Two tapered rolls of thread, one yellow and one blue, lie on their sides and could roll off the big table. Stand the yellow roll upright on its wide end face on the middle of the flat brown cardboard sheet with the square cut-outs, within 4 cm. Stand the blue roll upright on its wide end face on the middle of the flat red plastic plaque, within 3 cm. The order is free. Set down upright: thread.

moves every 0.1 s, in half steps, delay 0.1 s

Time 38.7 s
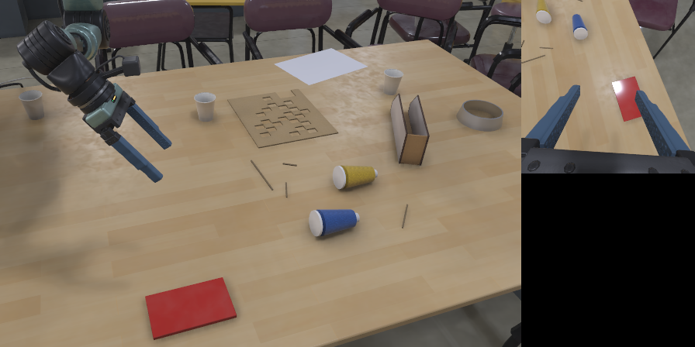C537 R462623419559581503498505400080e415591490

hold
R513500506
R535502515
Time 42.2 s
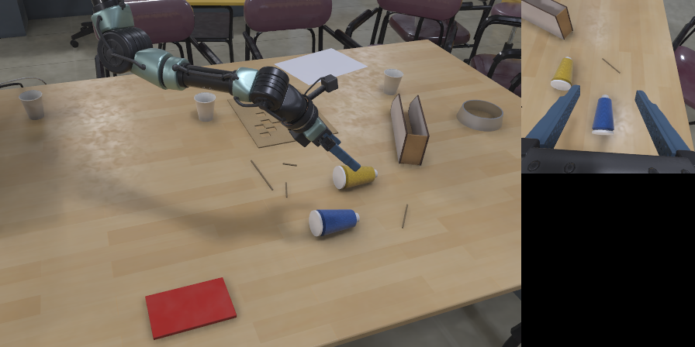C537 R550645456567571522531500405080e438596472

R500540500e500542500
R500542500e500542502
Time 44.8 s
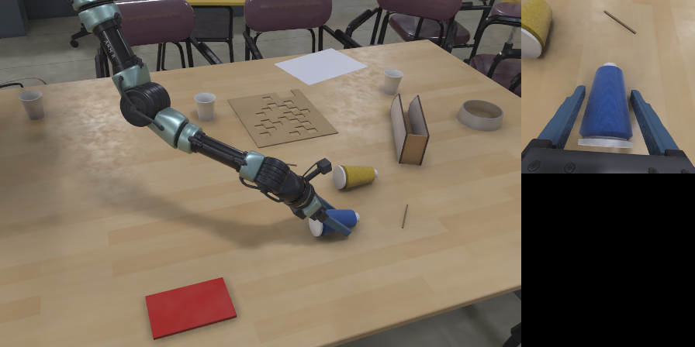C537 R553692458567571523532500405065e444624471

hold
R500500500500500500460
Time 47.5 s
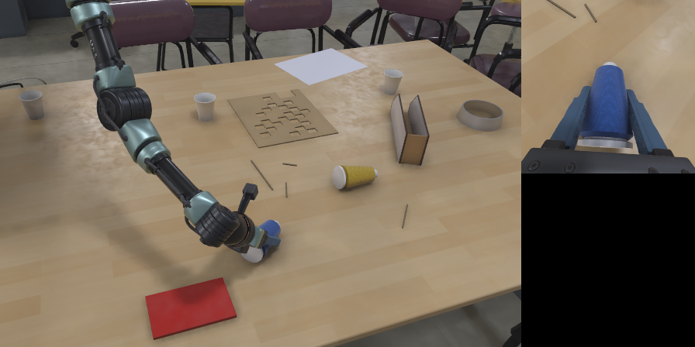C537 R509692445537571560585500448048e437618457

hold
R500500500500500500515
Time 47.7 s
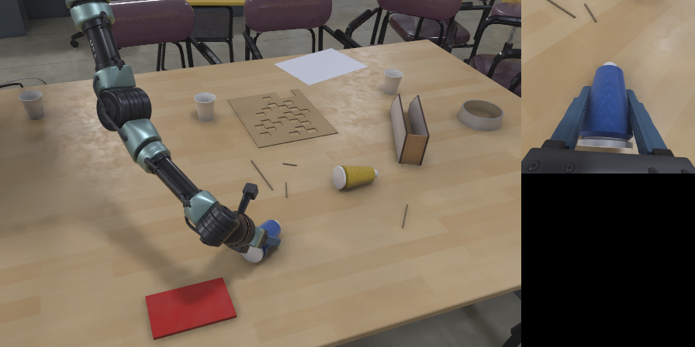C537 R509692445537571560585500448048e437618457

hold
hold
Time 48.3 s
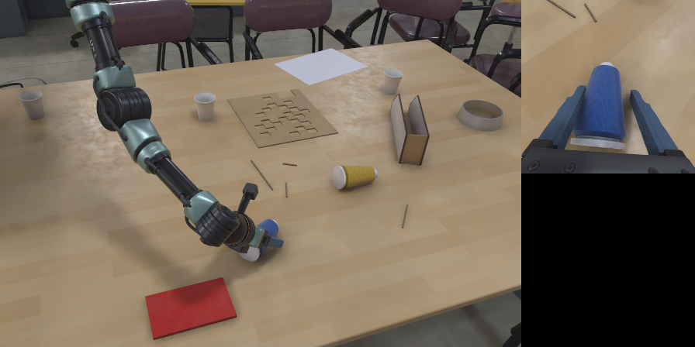C537 R509693445537571560585500448063e437618457

R500502500480500511500
R498502498474500516500
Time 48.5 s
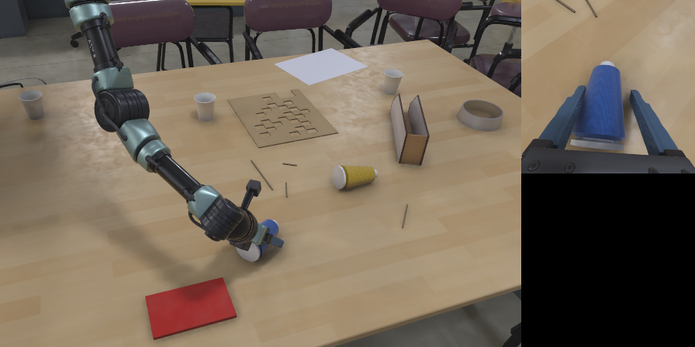C537 R509693445533576556586500448063e436619457

R498500498471500519500
R500500498468500517500
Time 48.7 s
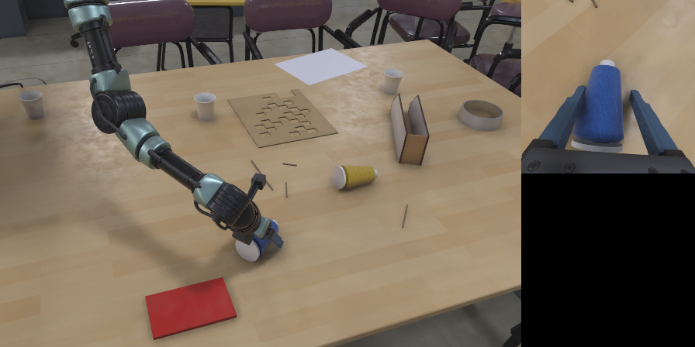C537 R508693444528584547586500449063e433622459

R500502498468500517500
R498502498469500519500
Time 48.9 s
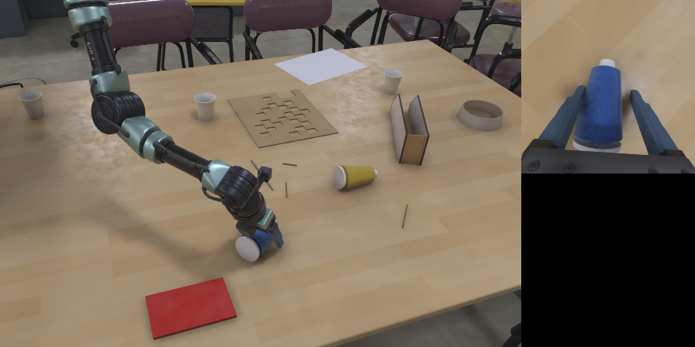C537 R508693444522590536586500448063e432623462

R498502498469500519500
R499500496471500519500
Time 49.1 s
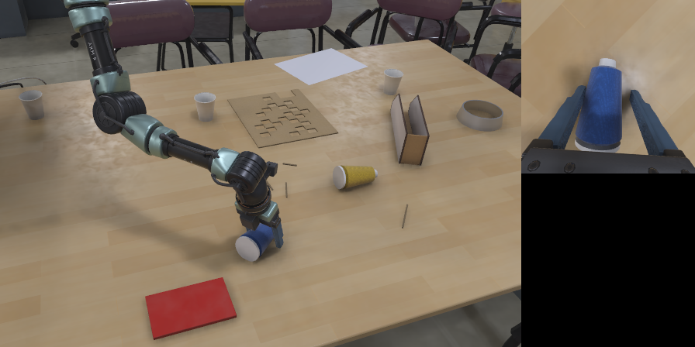C537 R508693444515596525586500448063e432624463

R500500498471500519500
R498500498468500517500
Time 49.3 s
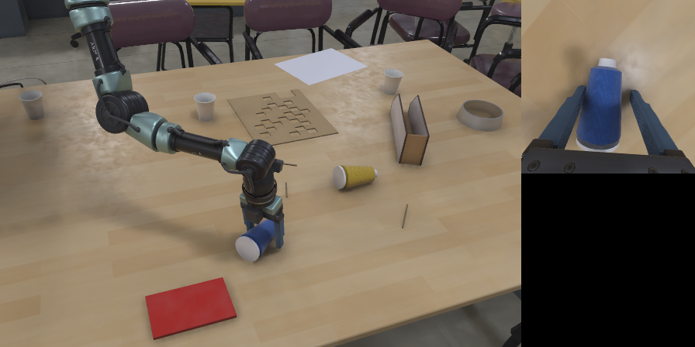C537 R508693444510598517586500448063e434625464

R498502498468500517500
R497502496469500519500
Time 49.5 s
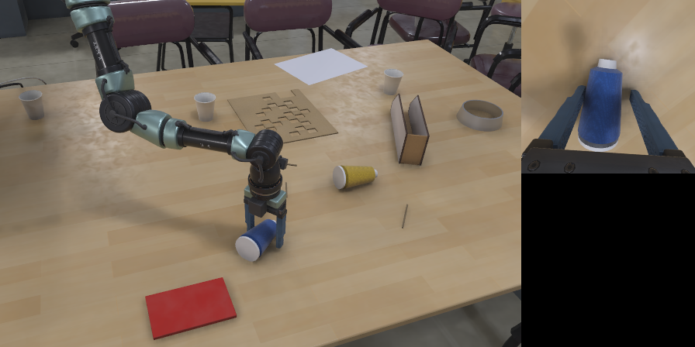C537 R508693443501600502585500448063e435625465

R499500496469500519500
R499500496469500519500
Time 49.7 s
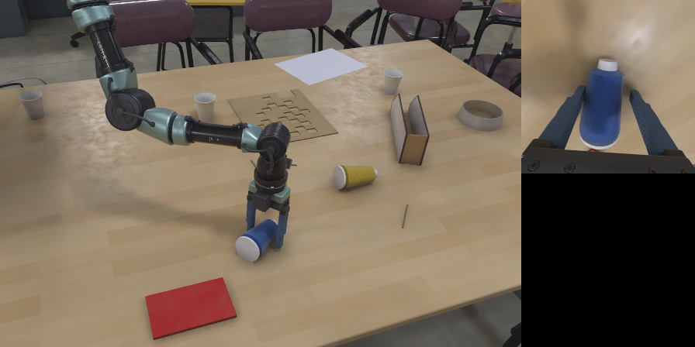C537 R508693443494599490585500448063e438624466

R498500498469500519500e533486501
R498500498468500517500
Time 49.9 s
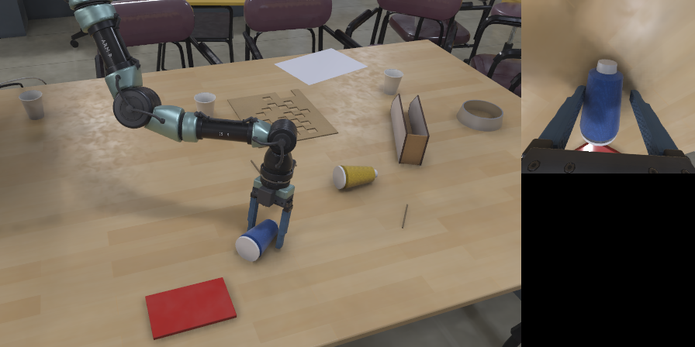C537 R508693443486597478585500448063e441623467

R497500496470500517500
R500500498471500519500
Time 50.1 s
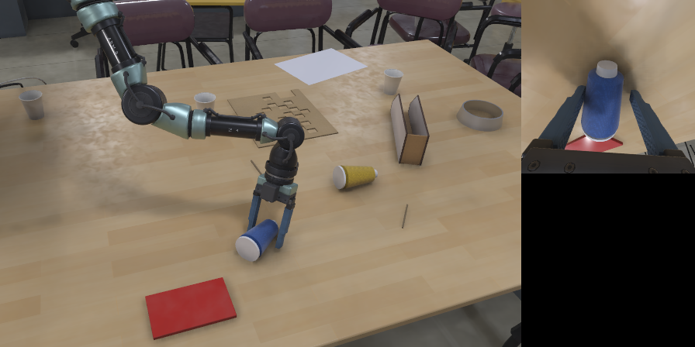C537 R507693443480592467585500448063e445621467

R500498498470500517500
R500500498472500515500
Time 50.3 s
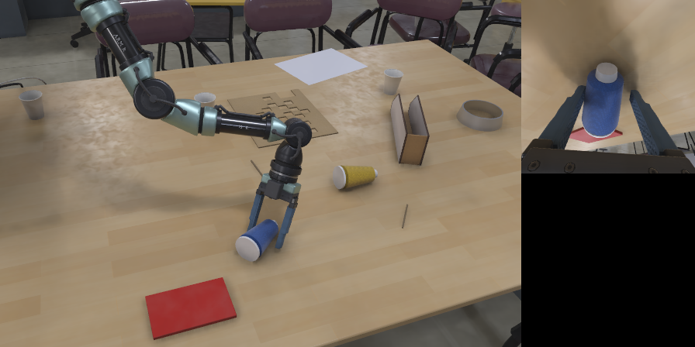C537 R507693442473586457585500448063e450619469

R498500498480500513500
R500498500487500508500
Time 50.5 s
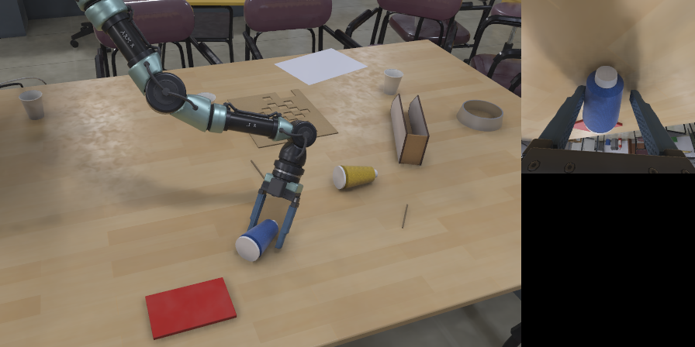C537 R507693442469580449585500448063e455618471

R500500500492500503500
R500500500
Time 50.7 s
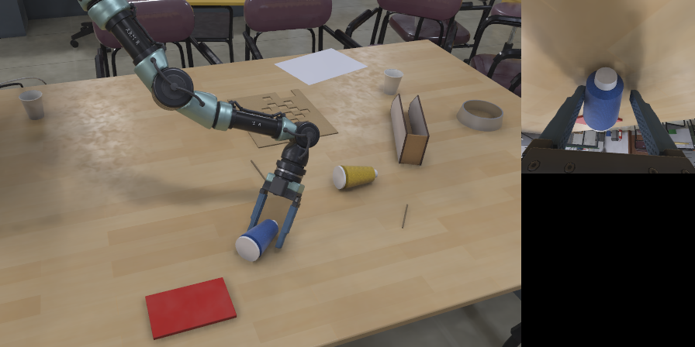C537 R507693442467577445585500448063e458616473

hold
hold
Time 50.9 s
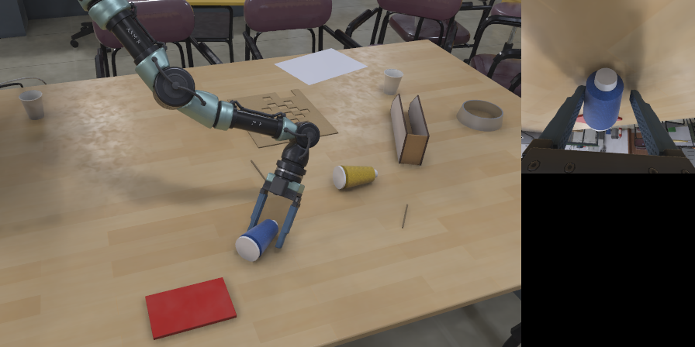C537 R507693442467576445585500448063e459616474

R492502503502504502500
R489502506502506502460
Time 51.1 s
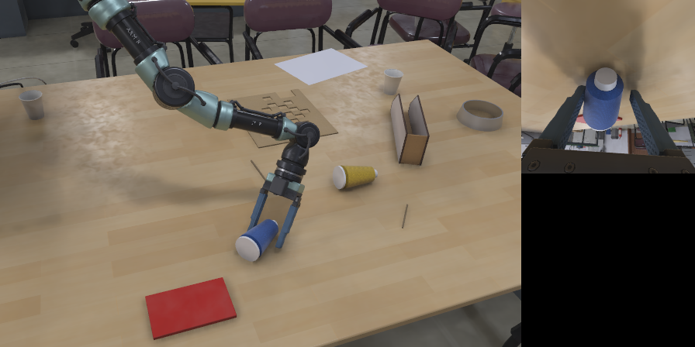C537 R507693442467576445585500448063e459616474

R493502505500504500460
R498500502500502500460
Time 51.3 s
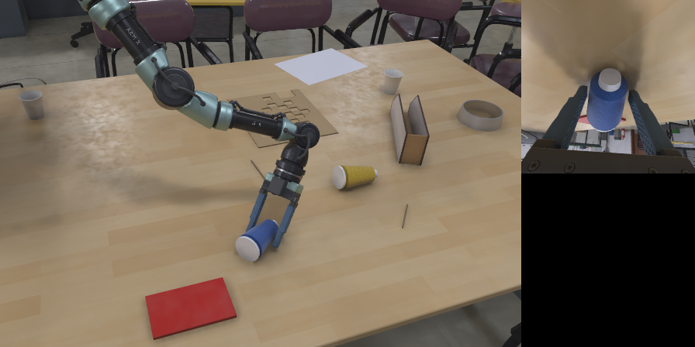C537 R506693443465577446584501446052e458616474

R500500500500500500460
R500498500500500500490
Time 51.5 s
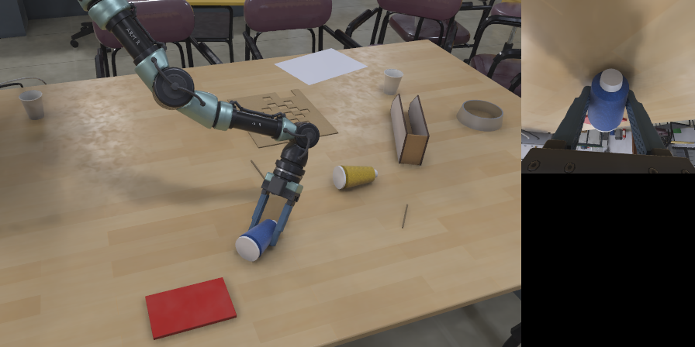C537 R506693443465577446584501445046e458616474

R500480498500500500490
R501460496502502498490
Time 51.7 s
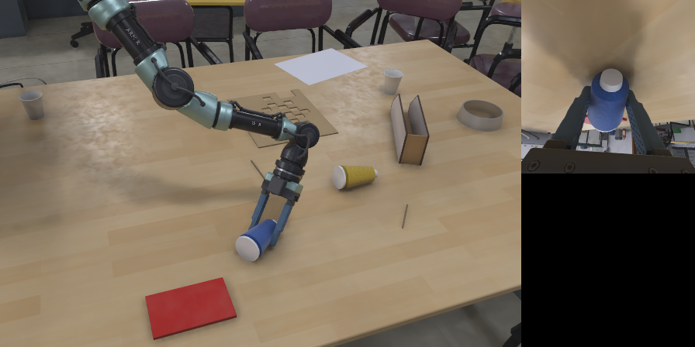C537 R505693443464577446584501445046e458616474

R506440487507508495500
R508430476513516492500e492484461
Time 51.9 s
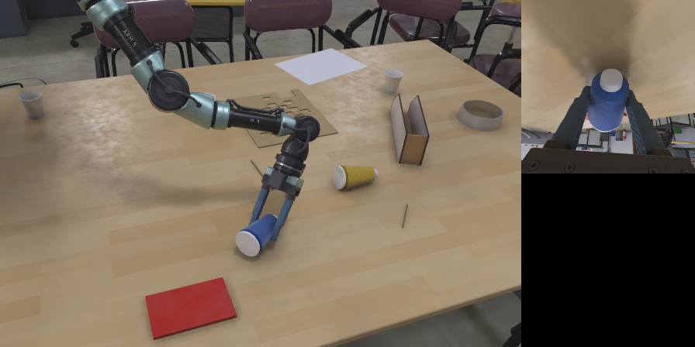C537 R506687442465578448583500444046e456617472

R512438472518522487500
R513456470520524485500
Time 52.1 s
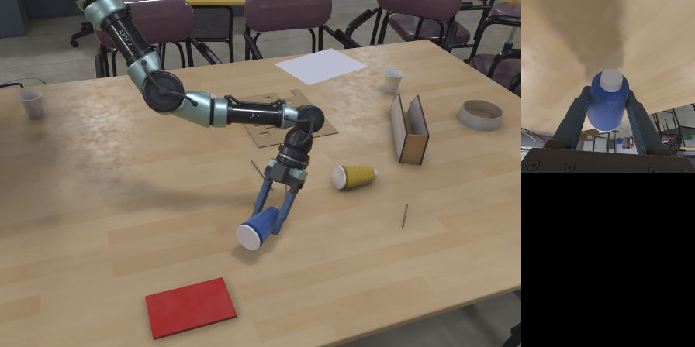C537 R507679439465582455579500439046e455616468

R513466470520526483500
R513472468519526481500
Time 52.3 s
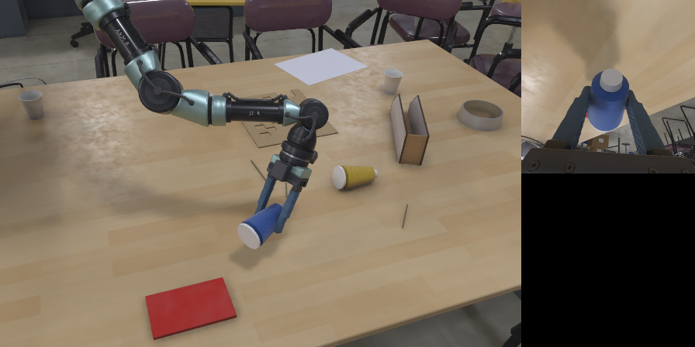C537 R508675436467588465573500431046e455613464

R514476463519526479500
R516478461517526479500
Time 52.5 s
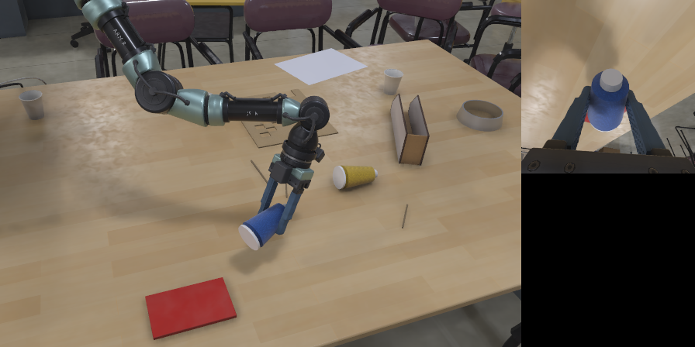C537 R509673433470591473567500426046e454612461

R516482459515526479500
R515482457515526477500
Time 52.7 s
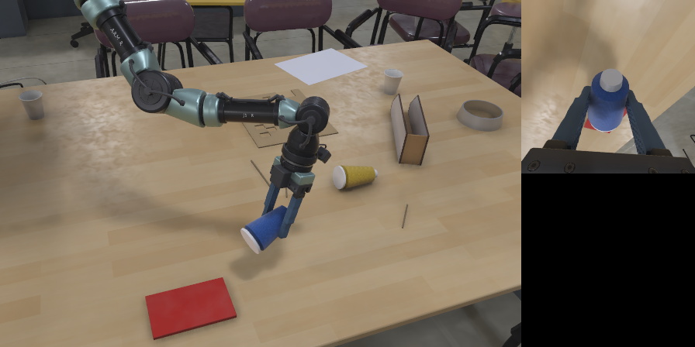C537 R511671429475595482559500420046e454610459

R513486457514526475500
R511486456512526476500
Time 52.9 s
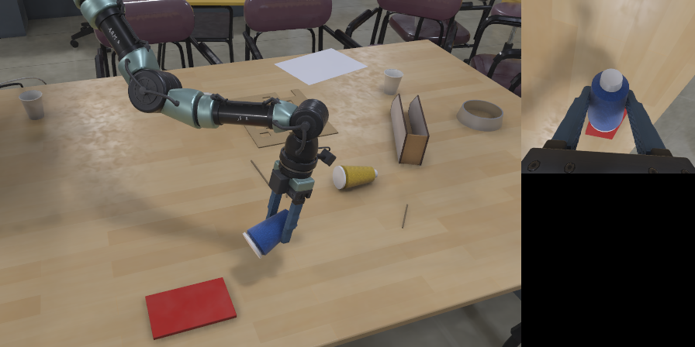C537 R513668423484598492549501413046e453608456

R509486454510526476500
R507488452510524474500
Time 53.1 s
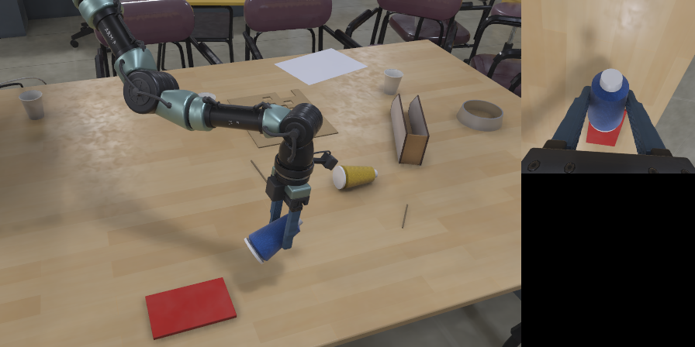C537 R514667418493600497540501408046e452608454

R502490451508524474500
R498490452508526474500e467506483
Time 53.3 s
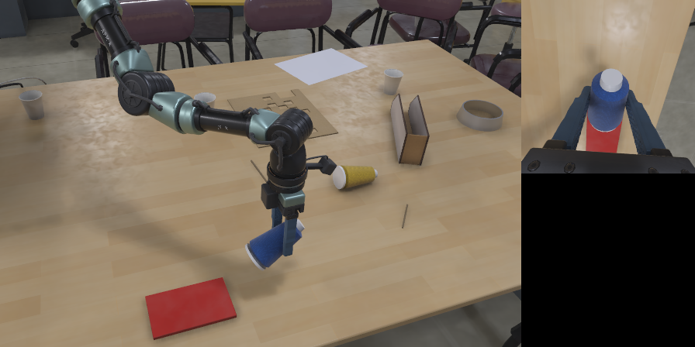C537 R515666413503600501531501405046e450607452

R491492455506526473500e460516488
R483492456504526473500
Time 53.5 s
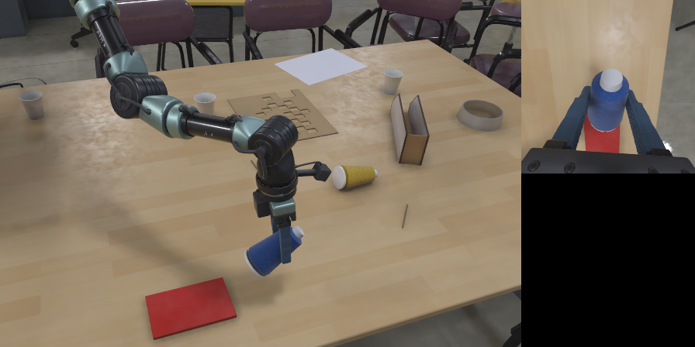C537 R514665407513599503521501402046e447608450

R474494462504526473500
R468496467502526473500
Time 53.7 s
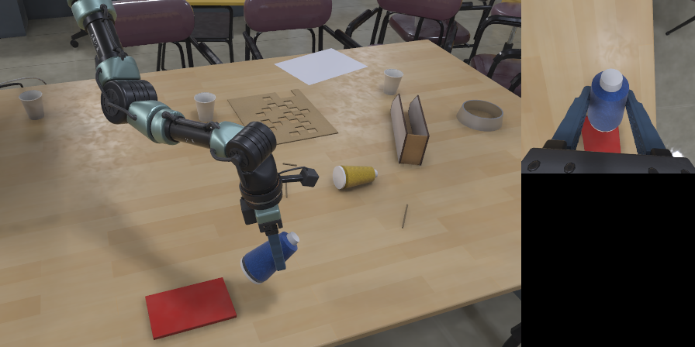C537 R512664403524597503511500401046e442611450

R463498473502526473500
R458498478500526474500
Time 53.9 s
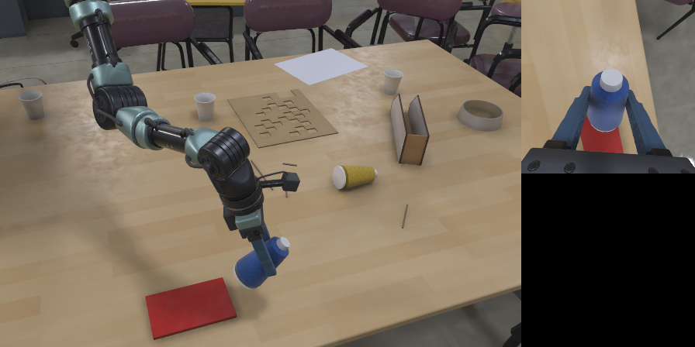C537 R508664399534594500501500400046e436615452

R457500485498526472500
R456500489498526472500
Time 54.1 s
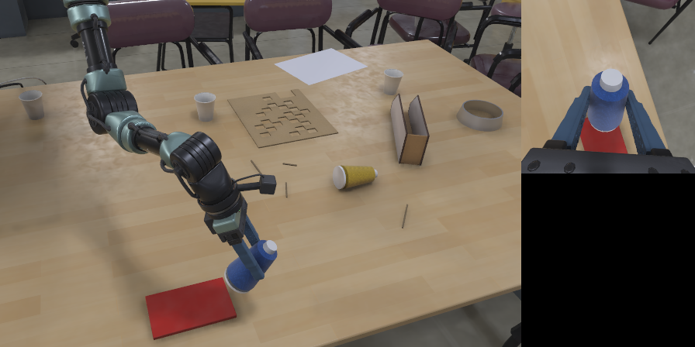C537 R503664397543590496491500400046e431620456

R454500491496526474500
R454502493494524475500
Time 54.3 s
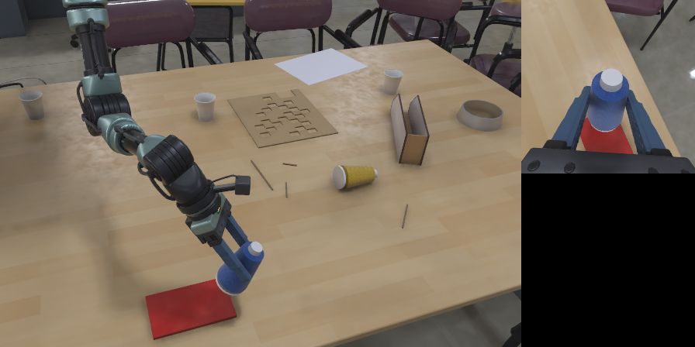C537 R498664396552585490481500402046e426625462

R455502495494524475500
R453502497492526473500
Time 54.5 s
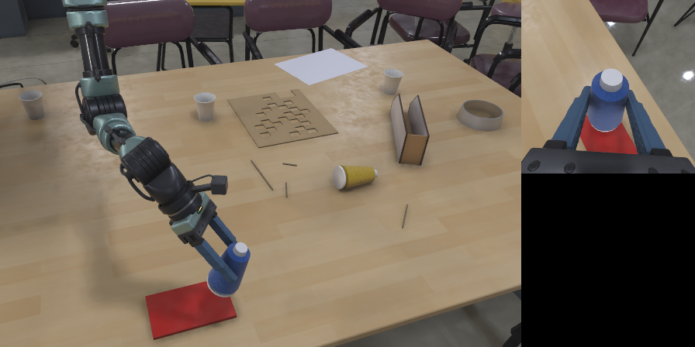C537 R494664396557580485474500403046e422629470

R451504498490526473500
R451508500490526475500
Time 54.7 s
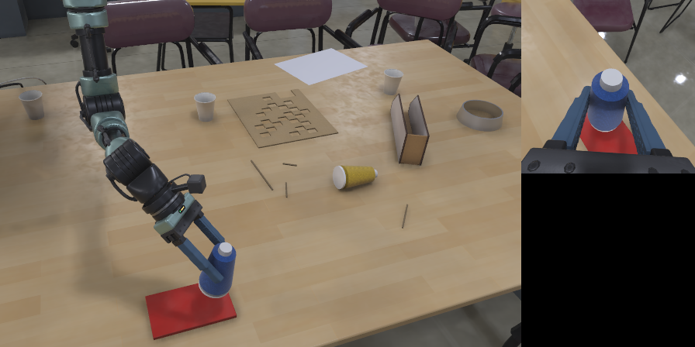C537 R489664395563574476465500406046e419632478

R443516501488524478500
R440526504489522480500
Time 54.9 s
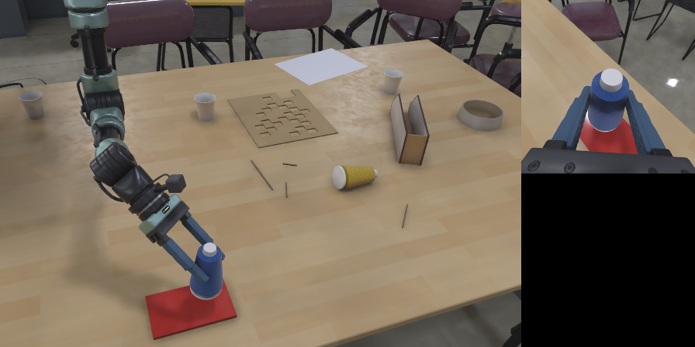C537 R482665395568564465454500411046e417635487

R454532503492514487500
R474534502497506494500
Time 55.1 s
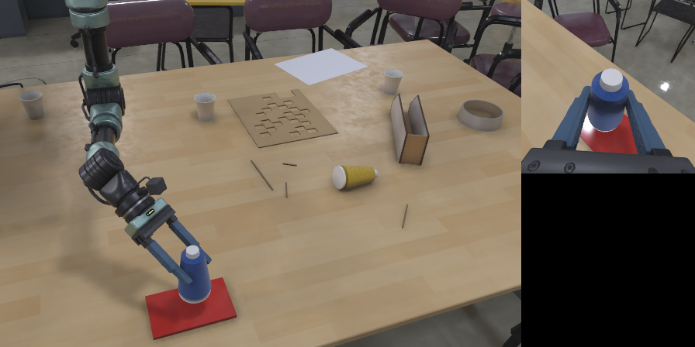C537 R476668396569558457447500415046e415635496

R490522500500504498500
hold
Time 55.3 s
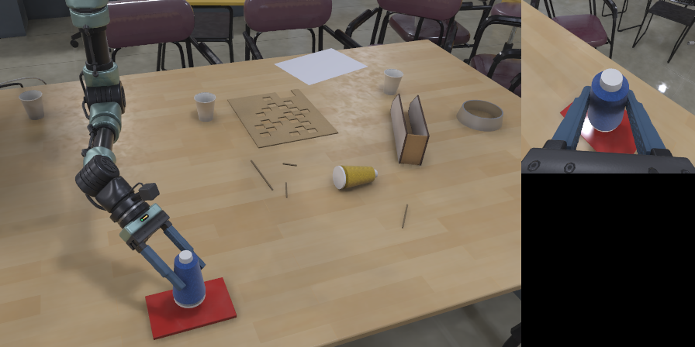C537 R474671396569556455446500416046e415635498

R500500502
hold
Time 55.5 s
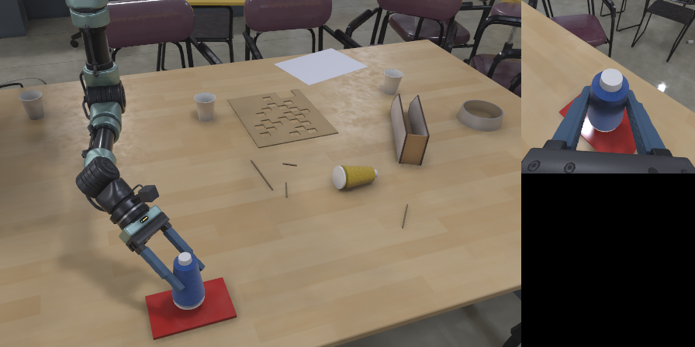C537 R473672396569556455445500416046e415635499

R500502500
R502512500
